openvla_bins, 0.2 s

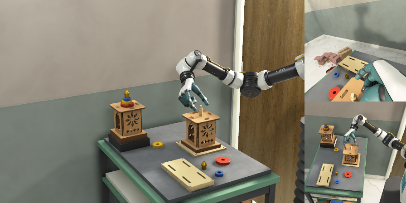R 200 17 1685, 57 78 -25, -66 26 -70, 48, tips 15 3 124, 15 90 125, 6 43 74, -10 40 66, -21 39 60. Base. Camera 748, -2 -95 -31

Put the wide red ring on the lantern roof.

134 123 105 130 132 133 129 128 128 128 128 128 128 128 128 128 128 128 128 128 128 128 128 128 128
